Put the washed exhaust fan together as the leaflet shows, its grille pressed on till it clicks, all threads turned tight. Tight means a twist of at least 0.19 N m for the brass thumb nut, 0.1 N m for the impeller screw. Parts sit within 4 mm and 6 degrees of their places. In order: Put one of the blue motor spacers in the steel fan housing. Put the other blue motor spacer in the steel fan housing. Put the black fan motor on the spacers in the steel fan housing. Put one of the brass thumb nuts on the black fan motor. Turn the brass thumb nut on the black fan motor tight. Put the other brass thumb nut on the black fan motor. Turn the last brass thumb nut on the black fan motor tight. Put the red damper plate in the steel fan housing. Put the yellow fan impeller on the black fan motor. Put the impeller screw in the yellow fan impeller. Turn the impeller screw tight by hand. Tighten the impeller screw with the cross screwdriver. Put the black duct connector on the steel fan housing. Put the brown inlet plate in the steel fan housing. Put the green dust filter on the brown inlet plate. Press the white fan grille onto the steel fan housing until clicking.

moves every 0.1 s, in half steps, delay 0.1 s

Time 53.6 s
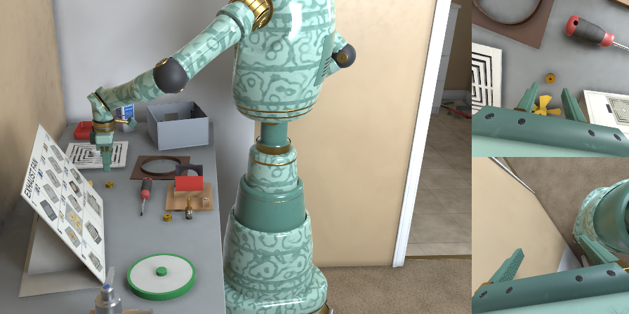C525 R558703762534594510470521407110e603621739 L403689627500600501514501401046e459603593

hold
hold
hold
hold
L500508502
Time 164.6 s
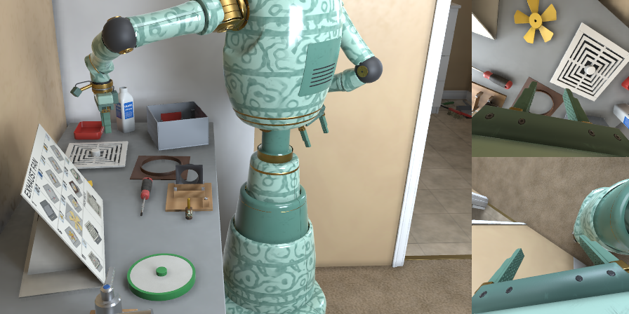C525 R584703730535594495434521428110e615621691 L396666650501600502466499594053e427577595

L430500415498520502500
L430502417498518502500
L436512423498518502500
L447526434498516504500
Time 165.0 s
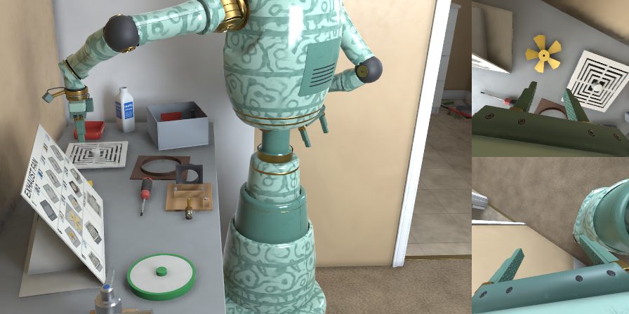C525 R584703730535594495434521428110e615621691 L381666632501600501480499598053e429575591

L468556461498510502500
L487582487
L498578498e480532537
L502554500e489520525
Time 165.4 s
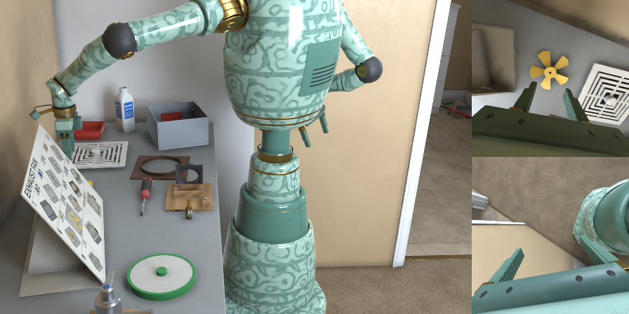C525 R584703730535594495434521428110e615621691 L375679624501600500486500599053e427580596

L502526502
L504510502
L500500502500500502500
L500500502
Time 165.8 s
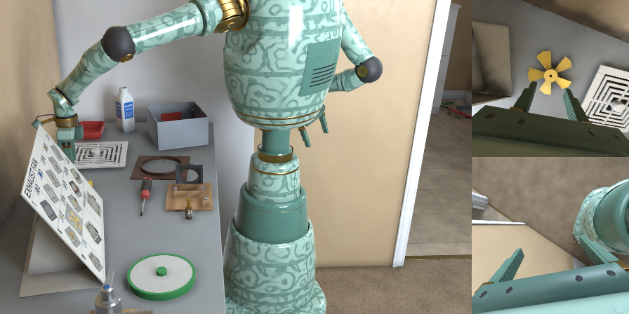C525 R584703730535594495434521428110e615621691 L375685625500600500486500599053e425583599

hold
hold
hold
L496528500
L492558498500500500497
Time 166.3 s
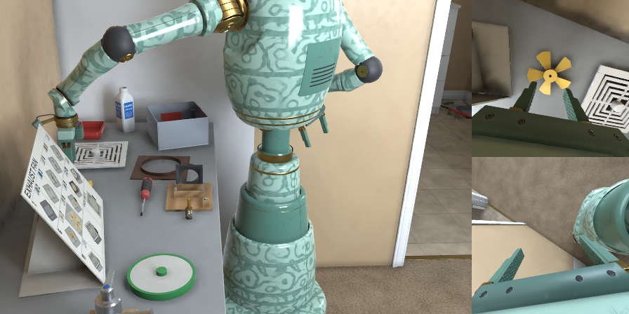C525 R584703730535594495434521428110e615621691 L375685625500600500486500599053e425583599

L492572498
L494568498
L498548498
L500526498
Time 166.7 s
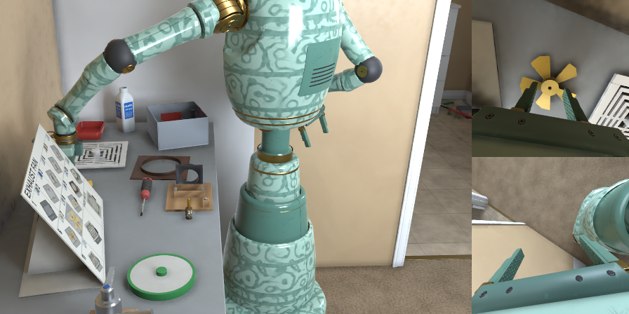C525 R584703730535594495434521428110e615621691 L374700624500600500486500599050e424594607

L500510500
L500502500
hold
hold
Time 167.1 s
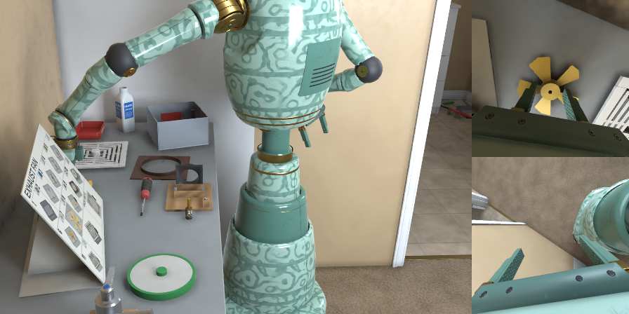C525 R584703730535594495434521428110e615621691 L374702624500600500486500599050e424597610

hold
hold
L500500500500500500474
hold
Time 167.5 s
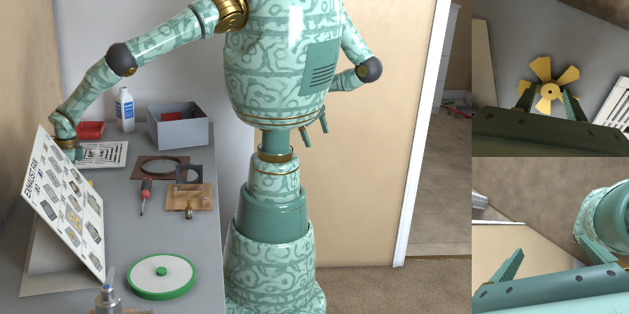C525 R584703730535594495434521428110e615621691 L374702624500600500486500599050e424597610

hold
hold
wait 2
L504468502
L510438510
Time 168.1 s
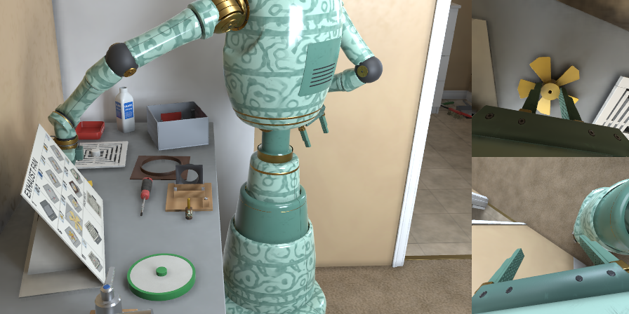C525 R584703730535594495434521428110e615621691 L374701624500600500486500599035e424597610

L532430535500502498500
L553438560
L563444571
L563446571500502498500
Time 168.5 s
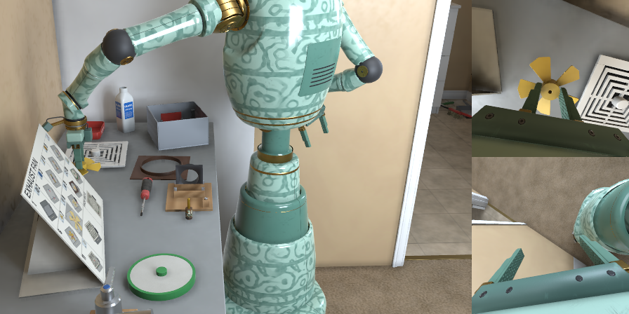C525 R584703730535594495434521428110e615621691 L382688633500600500487500599035e425586601

L565446571
L565446571502504500500
L566446573
L564448575500504498500e492488508
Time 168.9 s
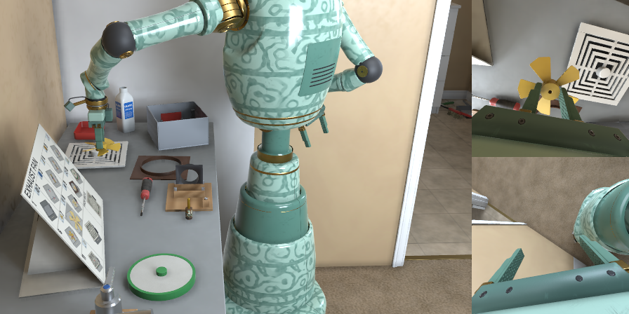C525 R584703730535594495434521428110e615621691 L395676648499600500489500599035e426580597

L564452577500506498500e485496523
L562458579500508498500e483502527
L562462581500510498500e480508537
L562464583500512498500e476510547
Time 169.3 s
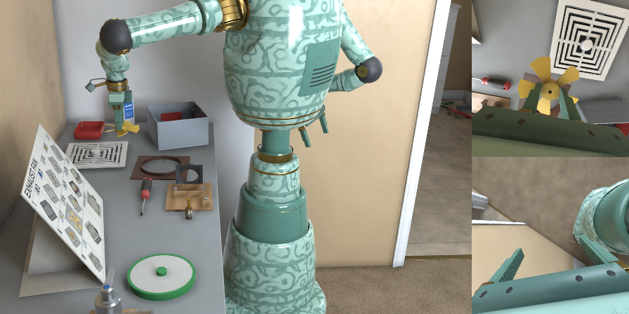C525 R584703730535594495434521428110e615621691 L410665667500600500495500600035e423579602

L562466583500514500500e475510557
L560468585500514500500e473510565
L558474587500514498500e474510575
L554480588500516498500
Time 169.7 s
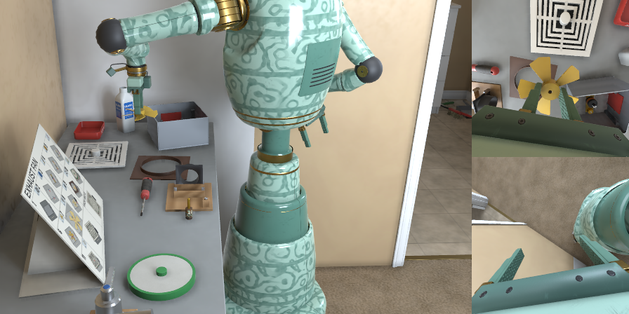C525 R584703730535594495434521428110e615621691 L421659683500600500503500600035e419581612

L550490590500518500500
L549500594500520500500
L545506596502522500500
L543510598502522500500
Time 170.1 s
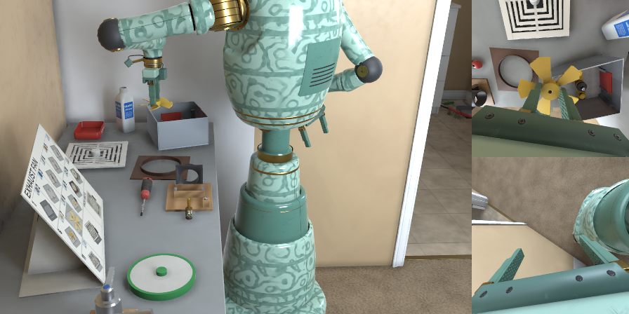C525 R584703730535594495434521428110e615621691 L432658703500600499517501598035e415584632

L543514596502522500500
L543514596502524500500
L540520592502524500500
L538530580502522500500
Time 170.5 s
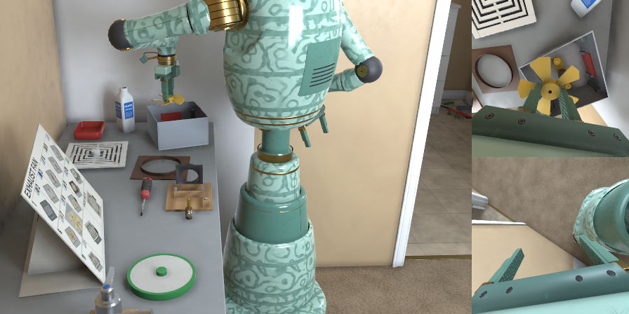C525 R584703730535594495434521428110e615621691 L441661723500600499534500594035e417589654

L526552551502516500500
L511572520502510500500
L502578502
L500572498
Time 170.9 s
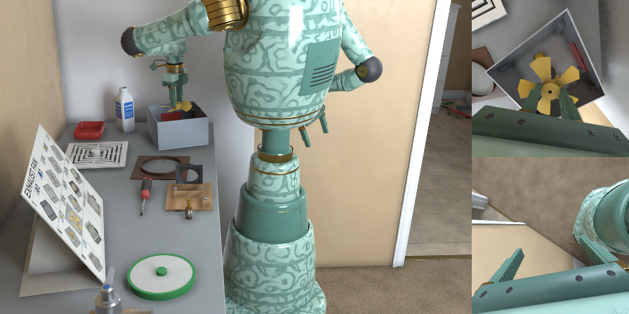C525 R584703730535594495434521428110e615621691 L446673733501600499544500590035e423597667

L498554498
L498534498
L498514496
L500504496
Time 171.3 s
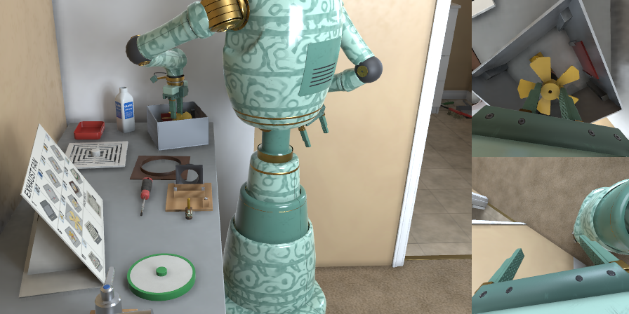C525 R584703730535594495434521428110e615621691 L446683733501600500544500590035e427603667

hold
L500500500
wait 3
L500502500
L498506500500498500500
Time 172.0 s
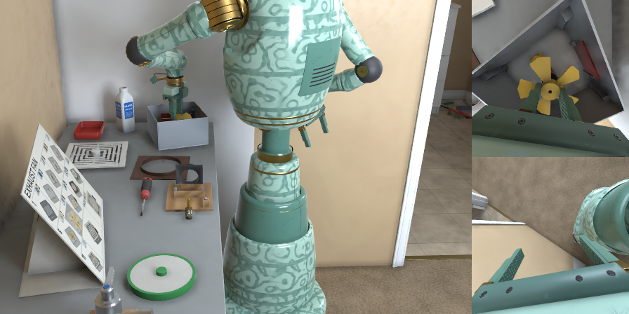C525 R584703730535594495434521428110e615621691 L446684732500600500544500590035e427604667

L498508500
L500510500
L502512500
L502512500
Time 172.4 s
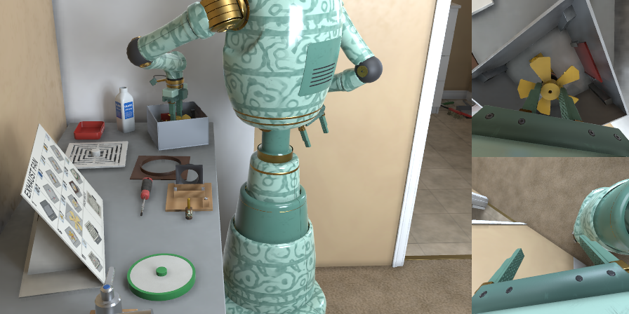C525 R584703730535594495434521428110e615621691 L446686732500600500543500590035e427605667

L500510500
L500510500
L500510500
L500510500
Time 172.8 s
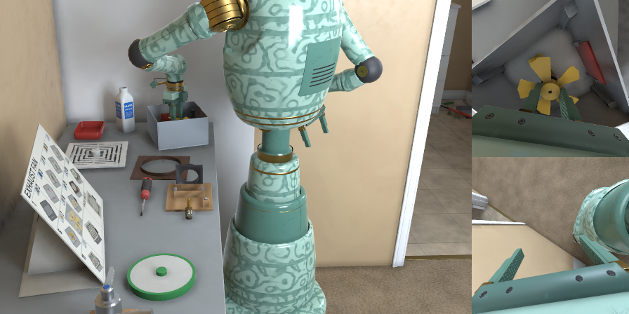C525 R584703730535594495434521428110e615621691 L446688732500600500543500590035e428606667

L500510500
L500510500
L500508500
L500506500
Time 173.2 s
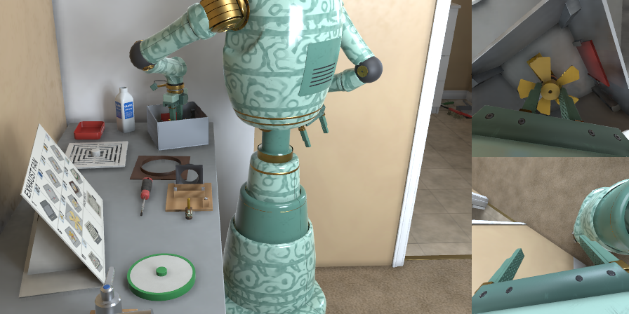C525 R584703730535594495434521428110e615621691 L446691732500600500543500590035e429607668

hold
L500506500500498500500
hold
L500500500500500500500
hold
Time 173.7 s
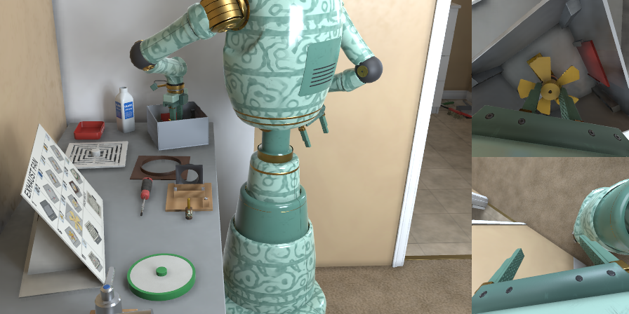C525 R584703730535594495434521428110e615621691 L446691732500600500543500590035e429607668

hold
hold
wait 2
L500500500500500500513
hold
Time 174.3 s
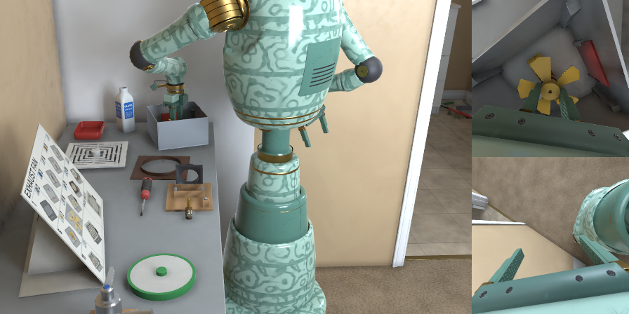C525 R584703730535594495434521428110e615621691 L446691732500600500543500590037e429607668

hold
hold
L500496500
L500480500
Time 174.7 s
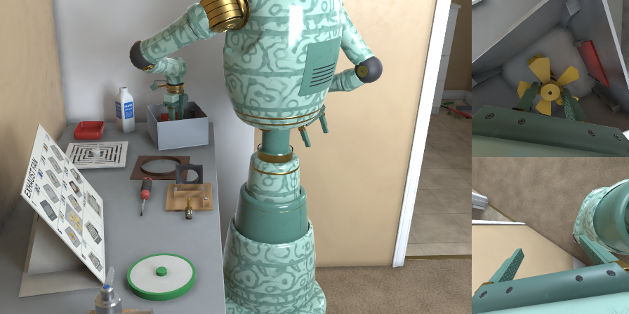C525 R584703730535594495434521428110e615621691 L446691733500600500543500590048e429607668

L500458500
L500428498
L500414490500496500500
L494432460500486500500
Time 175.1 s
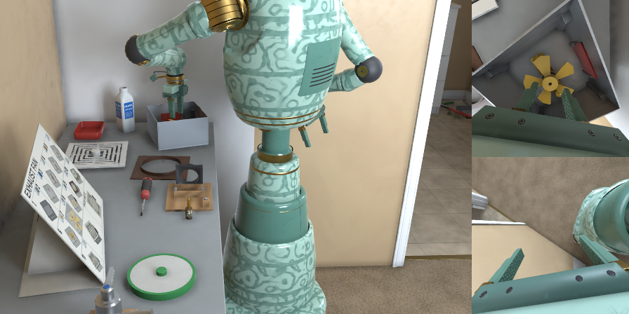C525 R584703730535594495434521428110e615621691 L446679732500600500543500590048e426603667

L493462432498476500497
L490484410498468498500
L487496398498462498496
L487500393498460500500
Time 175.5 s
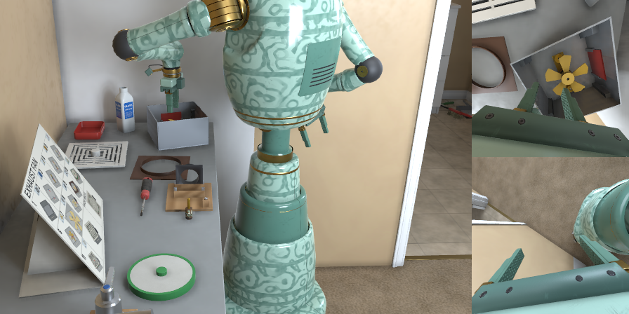C525 R584703730535594495434521428110e615621691 L444672717500600500525500597042e420597655

L489500394500462500500
L489500396500462498500
L487502394498462498496
L487500394498462500500
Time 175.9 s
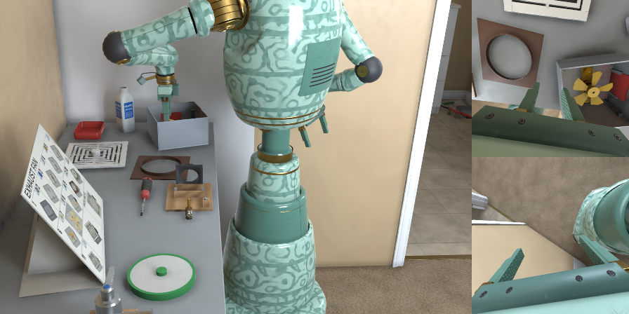C525 R584703730535594495434521428110e615621691 L441672695500600501496499600038e417594633

L489500396498462500500
L487500396498462500500
L487500398500462498496
L487500398500462498500
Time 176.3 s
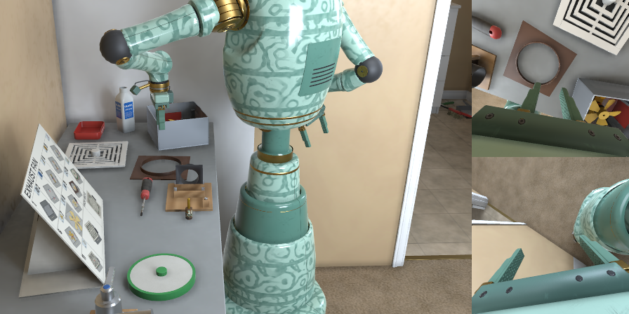C525 R584703730535594495434521428110e615621691 L438672672500600500468500595034e421588611

L487500398498462500500
L487500398498464500500
L487500396500462500496
L487500398500462500500
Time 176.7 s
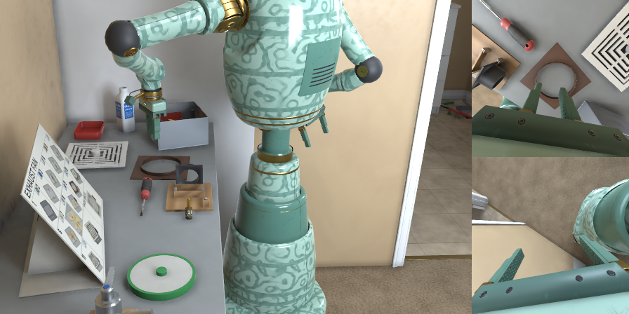C525 R584703730535594495434521428110e615621691 L435672650500600500443500582030e430578592

L487500398500462500500
L487500398498462500500
L487500398498464500496e552452457
L487500396500464500500
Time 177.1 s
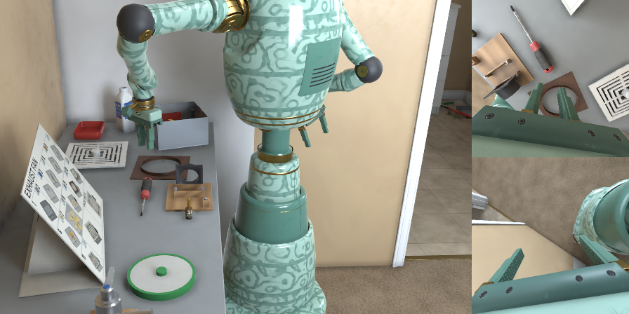C525 R584703730535594495434521428110e615621691 L433672628500600500422500562026e440566579

L487500398500462500500
L487500404500464500500
L488500418500470500500
L491498442498480500500
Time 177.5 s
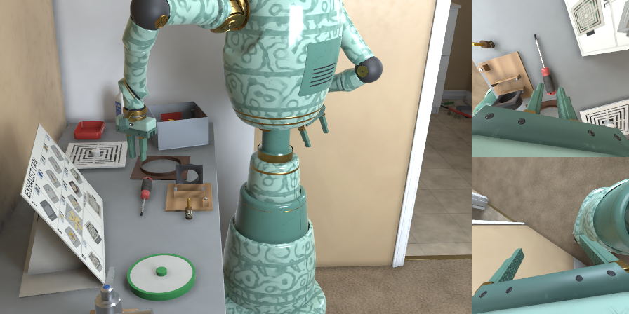C525 R584703730535594495434521428110e615621691 L430672607500600500408499539026e450557573

L496498466498488500497
L497500484500494500500
hold
L500500500
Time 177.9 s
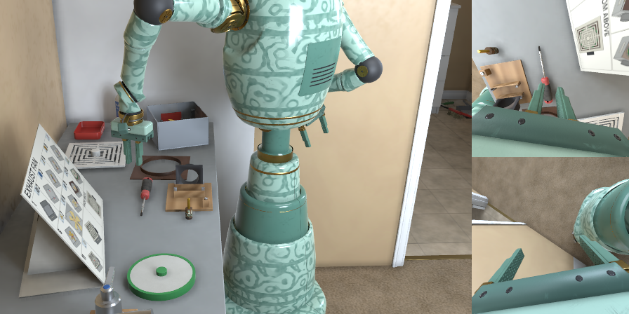C525 R584703730535594495434521428110e615621691 L429672600500600500405500532023e453554572

hold
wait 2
B500499501
B499494508
B497484520
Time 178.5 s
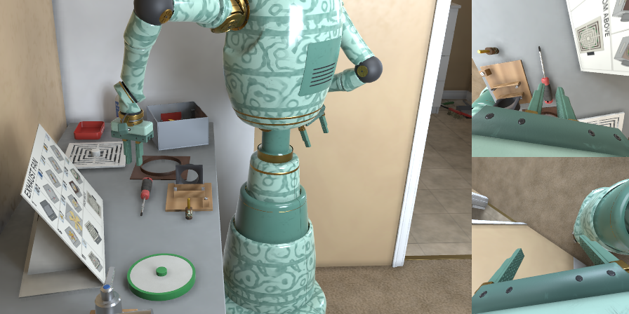C525 R584703731535594496435521427110e616621692 L430672600500600500405500531023e454554572

B495474533
B494465544
B493460550
B493457553
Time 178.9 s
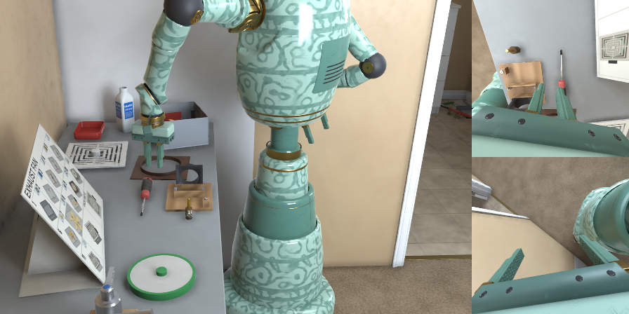C525 R588703743535594499443521421110e622621704 L448672596500600500402500521023e471554571

B493459552
B494463548
B495469539
B496478528
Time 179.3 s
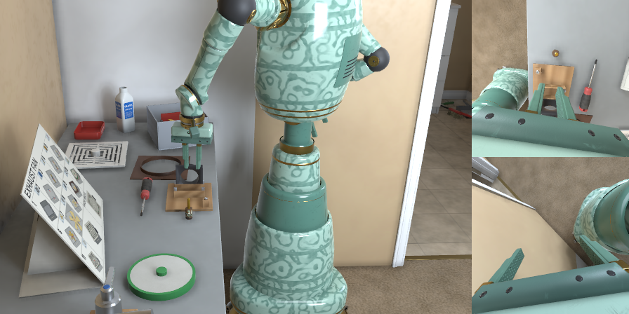C525 R591703760535594504455521413110e631621728 L475672595499600500400500507023e502554573

B497488515
hold
hold
hold
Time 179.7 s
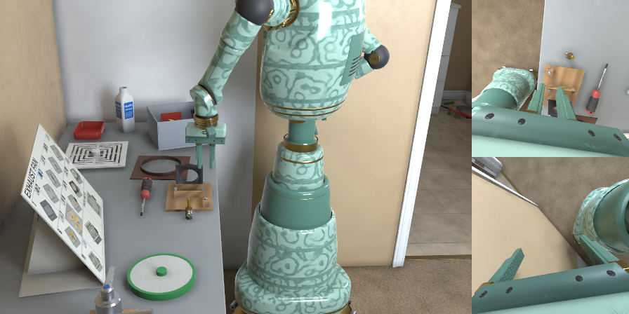C525 R591703765535594506458521411110e633621737 L482672595500600500400500503023e513554576

hold
hold
hold
hold
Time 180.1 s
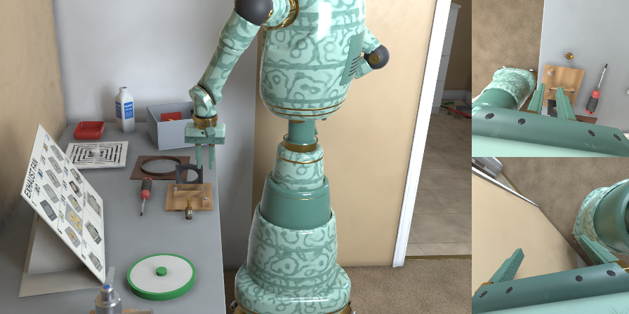C525 R591703765535594506458521412110e633621736 L482672595500600500400500503023e512554575

L502528498
L506556498
L506568498500502498500
L502566500
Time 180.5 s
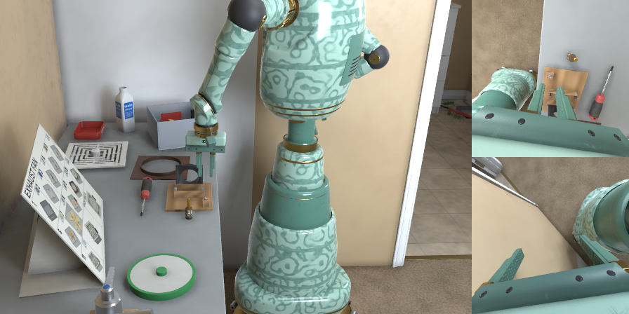C525 R591703765535594506458521412110e633621736 L482680595500600500400500503023e508558576

L502550500500500500500
L502530500
L500512500
hold
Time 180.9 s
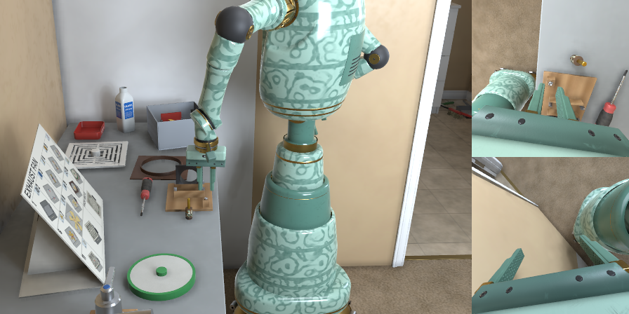C525 R591703765535594506458521412110e633621736 L482689595500600500400500503023e501566578

L500500500
hold
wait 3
L500500500
L500504500
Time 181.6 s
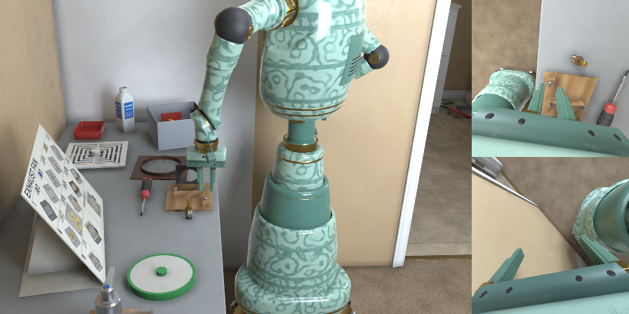C525 R591703765535594506458521412110e633621736 L482690595500600500400500503023e500566578

L500508500500500500496
L500510500
L500510502
L500512502
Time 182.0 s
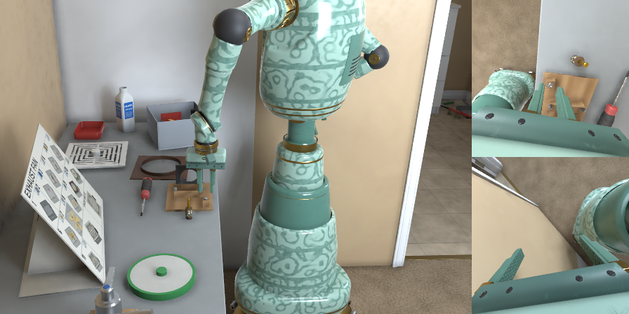C525 R591703765535594506458521412110e633621736 L482691595500600500400500503023e499568578

L500512500
L500510500
L500510502500500500497
L500510502
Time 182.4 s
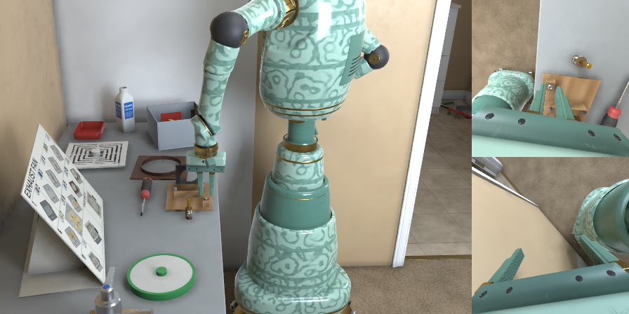C525 R591703765535594506458521412110e633621736 L482694595500600500400500503019e498570579

L500510500
L500510500
L500512500
L500512500
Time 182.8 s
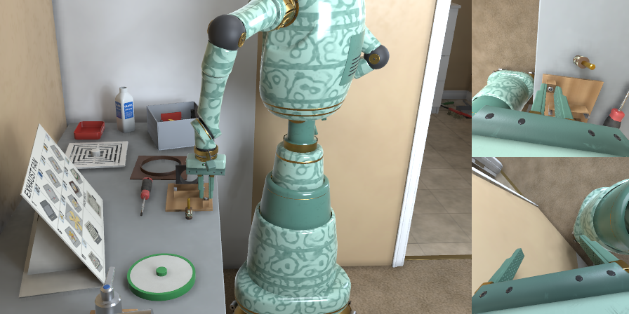C525 R591703765535594506458521412110e633621736 L482696595500600500400500503016e496571580

L500510500
L500508500
L500500500
hold
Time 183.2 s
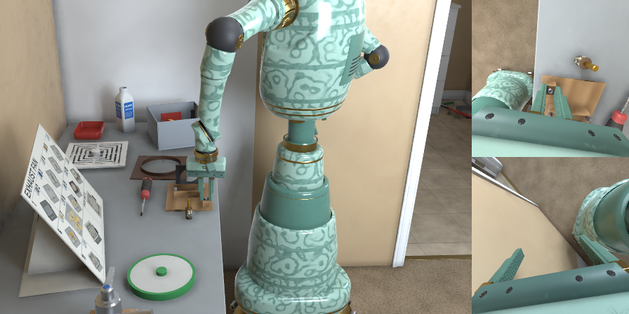C525 R591703765535594506458521412110e633621736 L482698595500600500400500503016e495573580

hold
hold
hold
hold
L500500500500500500490
